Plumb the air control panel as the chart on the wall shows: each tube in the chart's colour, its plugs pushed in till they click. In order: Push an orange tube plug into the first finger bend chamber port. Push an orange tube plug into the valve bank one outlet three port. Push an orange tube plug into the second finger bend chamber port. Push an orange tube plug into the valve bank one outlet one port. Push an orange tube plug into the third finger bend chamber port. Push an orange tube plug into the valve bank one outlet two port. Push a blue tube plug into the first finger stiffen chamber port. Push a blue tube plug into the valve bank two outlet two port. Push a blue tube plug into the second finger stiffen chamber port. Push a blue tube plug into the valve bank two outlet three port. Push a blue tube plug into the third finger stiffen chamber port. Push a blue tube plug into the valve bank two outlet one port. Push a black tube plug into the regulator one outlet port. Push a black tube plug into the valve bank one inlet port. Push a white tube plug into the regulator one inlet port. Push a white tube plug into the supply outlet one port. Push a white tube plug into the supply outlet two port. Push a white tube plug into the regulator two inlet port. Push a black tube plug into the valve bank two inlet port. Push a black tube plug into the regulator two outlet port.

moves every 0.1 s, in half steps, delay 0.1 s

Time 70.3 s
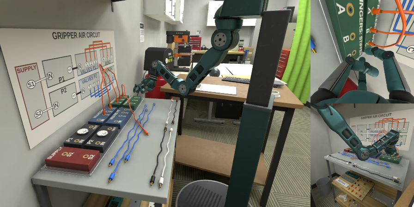C521 R467596561424561523460429558028t500530607i516509652m484509652e547576517

R521502376475516507500
R522502378473514503500
R525504381470512501500
R523504380466510496500
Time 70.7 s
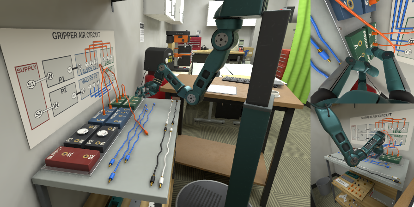C521 R472596536423561522472438574028t500530607i516509652m484509652e557584503

R519504379464508492500
R509502379463506486500
R500502381464504482500
R492502379464500478500
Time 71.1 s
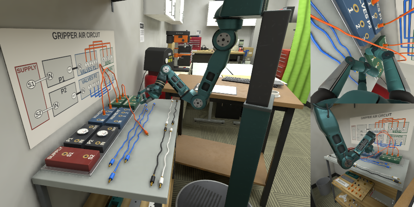C521 R476597510428569512475460588028t500530607i516509652m484509652e562587495

R486506380463498472500
R486514388465494466500
R487524393466488462500
R490530410469486461500
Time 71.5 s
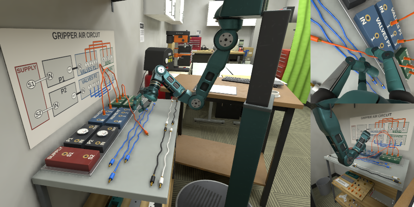C521 R474599485444582493470488595028t500530607i516509652m484509652e555585492

R494528428474486464500
R497522449481490472500
R498516464485492480500
R499508480491496489500
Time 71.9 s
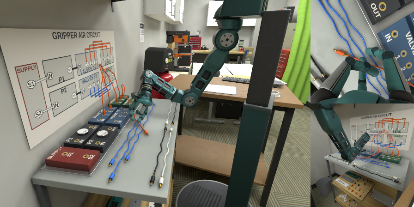C521 R474605467470591472462516591028t500530607i516509652m484509652e544581491

hold
R501500498
R500500500
hold
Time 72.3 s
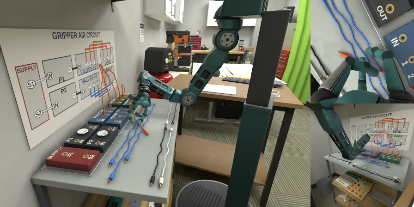C521 R474606465473591469461520590028t500530607i516509652m484509652e544581491

hold
R500502500e502494501
Re504488501
Re506482499
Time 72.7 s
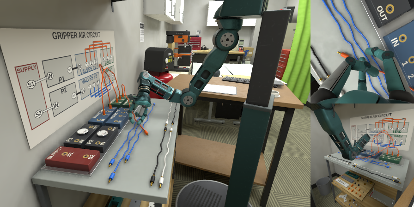C521 R474606465473591469461520590028t500530607i516509652m484509652e544580491

Re507478500
Re507474500
Re508470499
Re508466499
